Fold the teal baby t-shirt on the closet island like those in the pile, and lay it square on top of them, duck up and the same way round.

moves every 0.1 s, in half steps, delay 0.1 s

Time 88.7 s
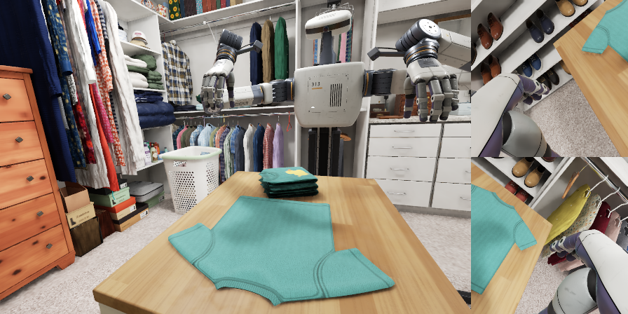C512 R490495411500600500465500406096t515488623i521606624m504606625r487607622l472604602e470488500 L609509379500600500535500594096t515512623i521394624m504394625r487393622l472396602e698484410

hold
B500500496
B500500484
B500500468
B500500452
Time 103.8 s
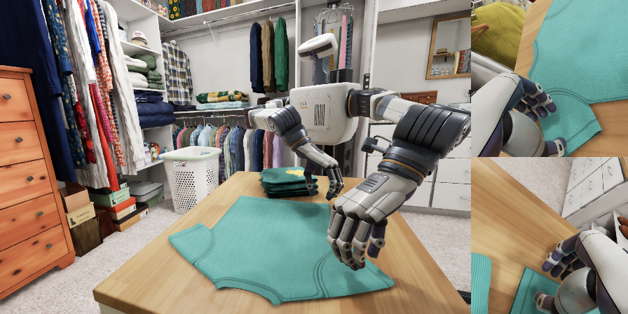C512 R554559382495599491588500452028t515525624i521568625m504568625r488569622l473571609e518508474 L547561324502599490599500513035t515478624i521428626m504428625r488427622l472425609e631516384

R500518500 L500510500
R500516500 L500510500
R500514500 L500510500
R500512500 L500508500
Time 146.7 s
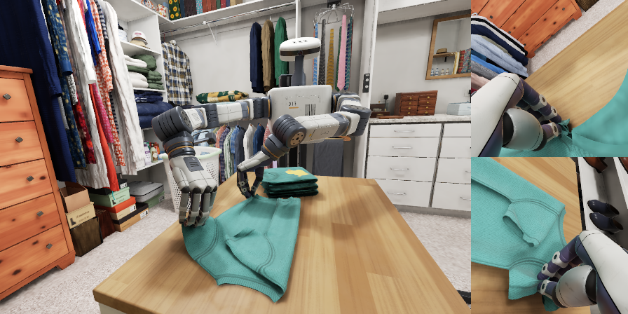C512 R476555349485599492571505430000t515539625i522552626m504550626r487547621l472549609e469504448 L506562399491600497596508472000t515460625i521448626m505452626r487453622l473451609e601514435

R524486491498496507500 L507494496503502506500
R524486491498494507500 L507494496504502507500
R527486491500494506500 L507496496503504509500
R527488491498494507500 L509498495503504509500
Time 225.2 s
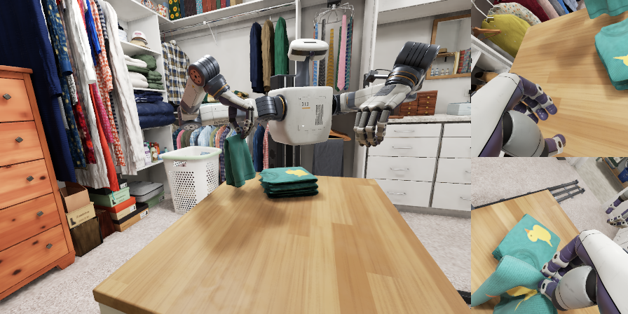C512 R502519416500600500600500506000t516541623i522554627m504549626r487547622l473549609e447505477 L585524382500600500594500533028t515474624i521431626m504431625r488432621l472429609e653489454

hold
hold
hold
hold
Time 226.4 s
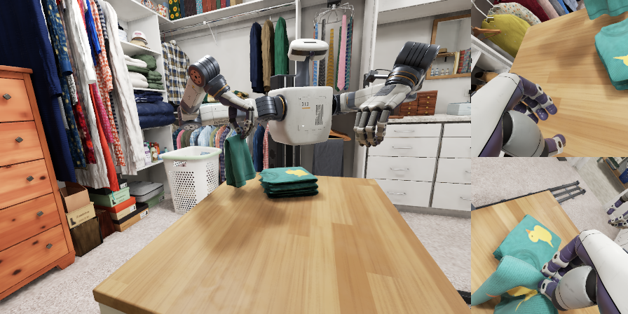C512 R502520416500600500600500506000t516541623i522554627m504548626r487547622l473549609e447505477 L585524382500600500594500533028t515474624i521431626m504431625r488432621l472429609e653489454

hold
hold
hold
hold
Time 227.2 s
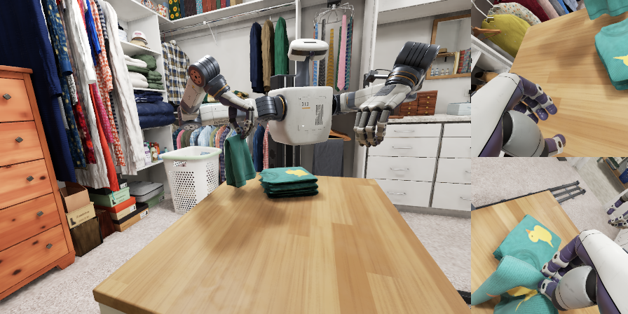C512 R502520416500600500600500506000t516541623i522554627m504548626r487547622l473549609e447505477 L585524382500600500594500533028t515474624i521431626m504431625r488432621l472429609e653489454

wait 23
R503500500
R506502500
R511504500500500503500
R514506500
R517508500498500504500
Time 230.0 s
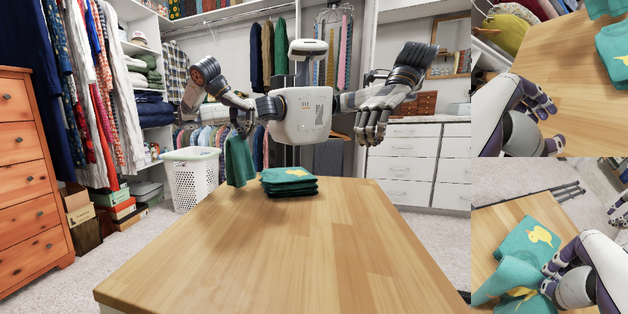C512 R503520417499600500600501506000t516541623i522554627m504548626r487547622l473549609e447505477 L585524382500600500594500533028t515474624i521431626m504431625r488431621l472429609e653489454

R517508500498500504500
R518508502500500506500
R521508502501500504500
R521508502500500506500
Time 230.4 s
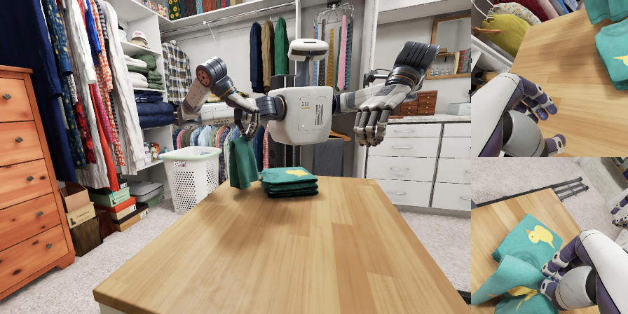C512 R506521417496600499600504506000t516541623i522554627m504548626r487547622l473549609e447504476 L585524382500600500594500533028t515474624i521431626m504431625r488432621l472429609e653489454

R523508501500500506500
R523506501500500506500
R524504502500500506500
R524504502500500508500
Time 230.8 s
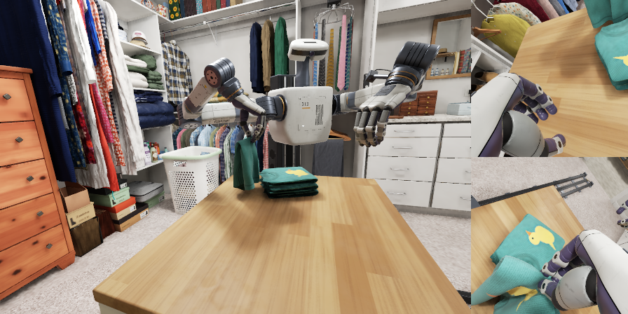C512 R510523417493600500600507506000t516541623i522554627m504548626r487547622l473549609e448503474 L585524382500600500594500533028t515474624i521431626m504431625r488432621l472429609e653489454

R525504501498500510500
R528504501498500513500
R528504501498500513500
R527504502500500514500
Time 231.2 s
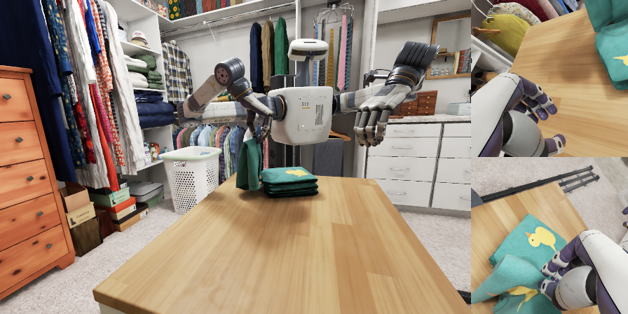C512 R515524417486599499599514506000t516541623i522554627m504548626r487547622l473549609e449502470 L585524382500600500594500533028t515474624i521431626m504431625r488432621l472429609e653489454

R527504502500500514500
R530502502500500514500
R530502502498500513500
R530504502498500513500
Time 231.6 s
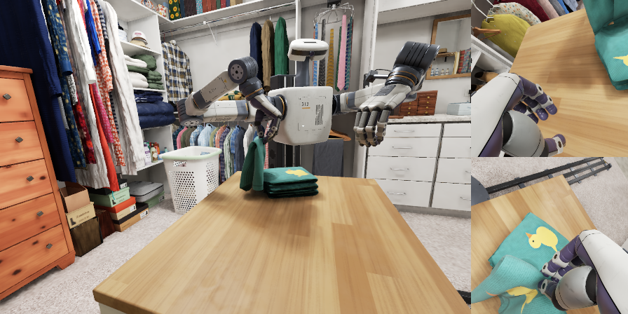C512 R521525418476597498597524506000t516541623i522554627m504548626r487547622l473549609e452499462 L585524382500600500594500533028t515474624i521431626m504431625r488432621l472429609e653489454

R528506501500500514500
R530506502500500514500
R528506501500500514500e522480465
R528508501500500514500e521476467
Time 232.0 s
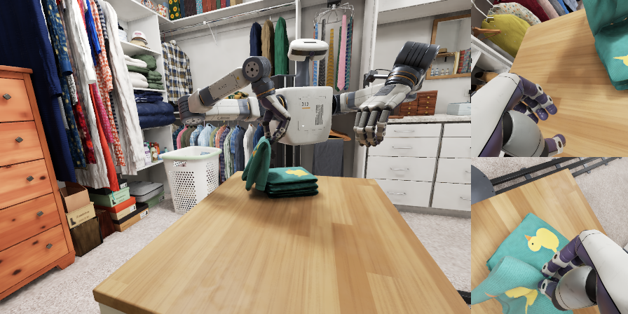C512 R526526418467594498594533505000t516541623i522554627m504548626r487547622l473549609e455497455 L585524382500600500594500533028t515474624i521431626m504431625r488432621l472429609e653489454

R528508501498500516500e524476464
R530510502498500516500e525482463
R530512502500500514500e524486464
R528512501500500514500
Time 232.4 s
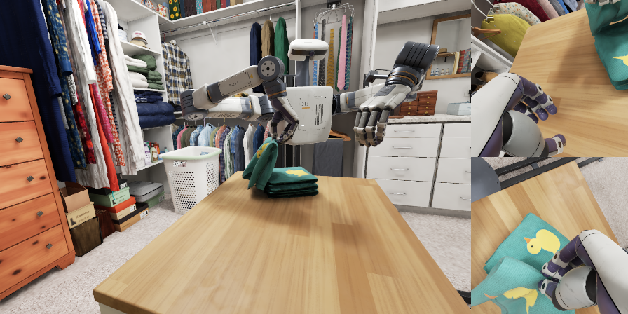C512 R530527418458591497591542505000t516541623i522554627m504548626r487547622l473549609e459493450 L585524382500600500594500533028t515474624i521431626m504431625r488432621l472429609e653489454

R527514502500500514500
R527514502498500513500
R527514502498500513500
R525514501500500514500
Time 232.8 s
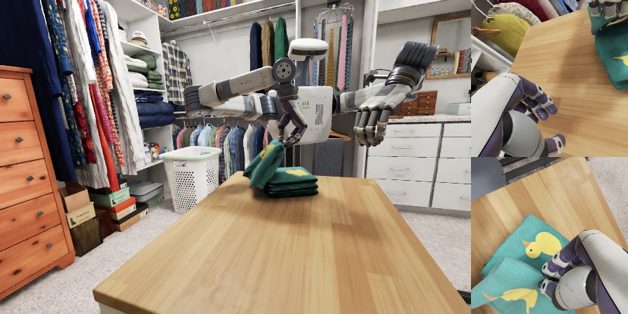C512 R535529418450587497586550505000t516541623i522554627m504548626r487547622l473549609e464491443 L585524382500600500594500533028t515474624i521431626m504431625r488432621l472429609e653489454

R524516502500500514500
R524516502500500514500
R524518502498500513500
R524518502500500511500
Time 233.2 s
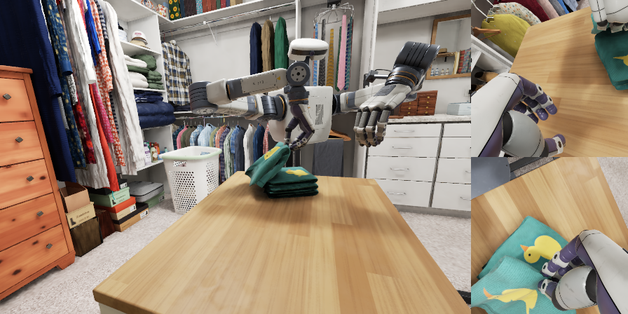C512 R540532419442581496581558505000t516541623i522554627m503548626r487547622l473549609e471488436 L585524382500600500594500533028t515474624i521431626m504431625r488432621l472429609e653489454

R523520501500500511500
R521518499500500511500
R520518501500500511500
R518518502500500511500
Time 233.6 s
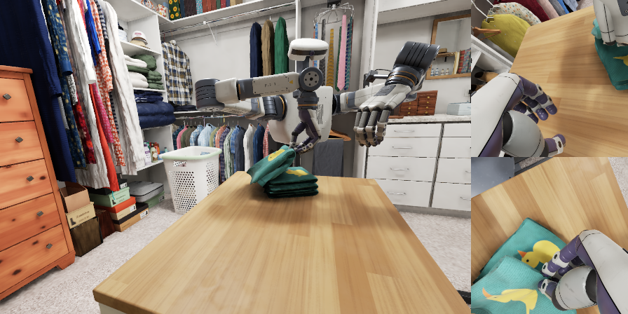C512 R544536419436576496576564504000t516542623i522554627m503548626r487547622l473549609e477487431 L585524382500600500594500533028t515474624i521431626m504431625r488432621l472429609e653489454

R518518502498500510500
R517518500500500508500
R514516500498500507500
R513516502500500506500
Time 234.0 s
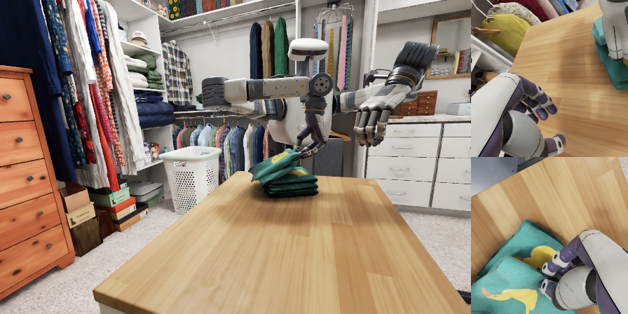C512 R547539419431572496572570504000t516542623i522554627m503549626r487547622l473549609e483487426 L585524382500600500594500533028t515474624i521431626m504431625r488432621l472429609e653489454

R513514502500500506500
R513514502500500506500
R511514500500500506500
R510512499500500506500
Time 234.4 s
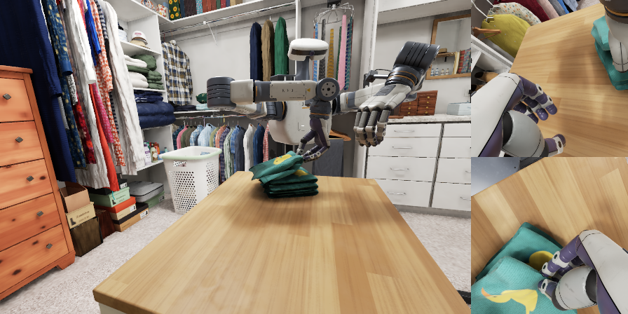C512 R550542419428569496569573504000t516542623i522554627m503548626r487547622l473549609e487487424 L585524382500600500594500533028t515474624i521431626m504431625r488432621l472429609e653489454

R504508499
hold
hold
hold
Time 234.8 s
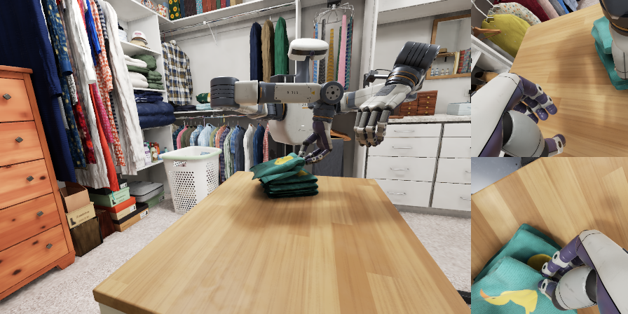C512 R551544419426567496567574504000t516542623i522554627m503548626r487547622l473549609e490487422 L585524382500600500594500533028t515474624i521431626m504431625r488432621l472429609e653489454

hold
hold
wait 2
R503500500 L507500499500502500500
R507502499 L514498498500504500500
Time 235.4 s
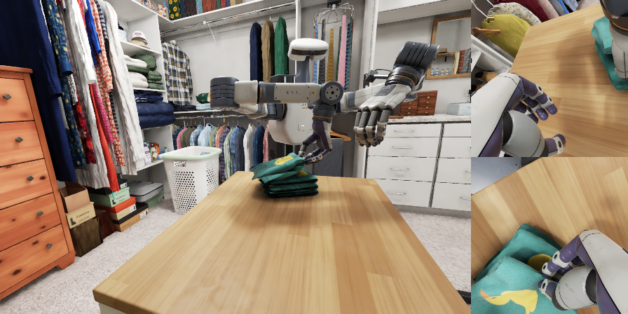C512 R551544419426567496567574504000t516542623i522554627m503549626r487547622l473549609e490487422 L585524382500600500594500533028t515474624i521431626m504431625r488432621l472429609e653489454

R510504499500500503500 L521496496500504500500
R510504499 L524496496500506500500
R510504499500498503500 L528496495500506500500
R510504499 L530496494500508500500e506494503
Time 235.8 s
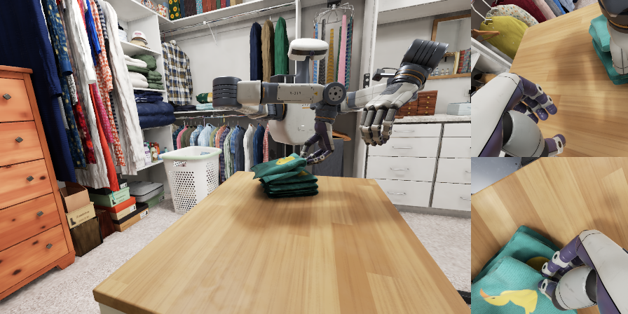C512 R553544419425566496566575504000t516542623i522554627m503549626r487547622l473549609e492487421 L590523381500600500596500529028t515474624i521431626m504431625r488432621l472429609e654489454

R511506500500500503500 L531496492500508500500e504484504
R511506500 L533496494500508500500
R510508499500500503500 L533496494500508500500
R511508497 L534494492500508500500
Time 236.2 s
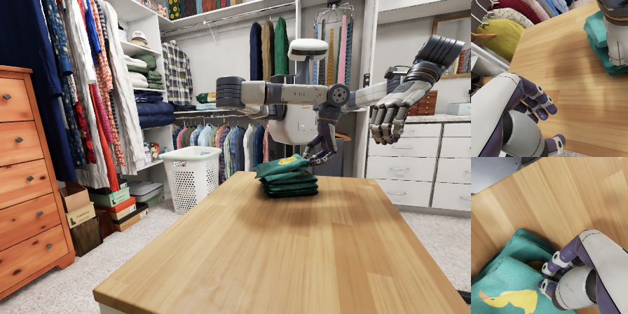C512 R554545419424565496565576504000t516542623i522554627m503549626r487547622l473549609e495487420 L595522380500600500597500525028t515474624i521431626m504431625r488432621l472429609e655488455

R510508499 L534494492500508500500
R510508499e510496496 L533496494500508500500
R508508500 L531496495500508500500
R508508500 L531496495500508500500
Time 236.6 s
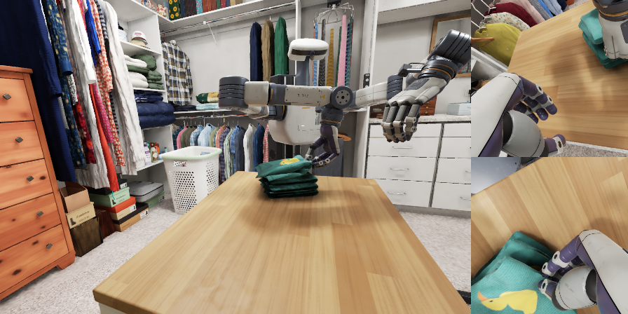C512 R556547419424565495564576504000t516542623i522554627m503549626r487547622l473549609e497488419 L602521379500600500598500519028t515474624i521431626m504431625r488432621l472429609e655488455

R507508499 L528496495500508500500
R506508500 L526496495500506500500
R504508499 L521498496500506500500
R503508500 L518498496
